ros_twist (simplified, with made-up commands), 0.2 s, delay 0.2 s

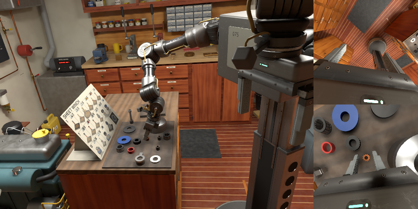R 454 -367 38, 30 -23 -92, -60 -80 0, 40. L 466 429 543, 0 0 -100, 0 -100 0, 110. Base. Camera 772 694 771, -31 -84 -44, -92 39 -9

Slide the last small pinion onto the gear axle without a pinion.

right_twist: {linear: {x: 0.000, y: 0.000, z: -0.013}, angular: {x: 0.00, y: 0.00, z: 0.00}}
right_gripper: {position: 0.040}
left_twist: {linear: {x: 0.000, y: 0.000, z: 0.000}, angular: {x: 0.00, y: 0.00, z: 0.00}}
left_gripper: {position: 0.110}
cmd_vel: {linear: {x: 0.000, y: 0.000}, angular: {z: 0.00}}
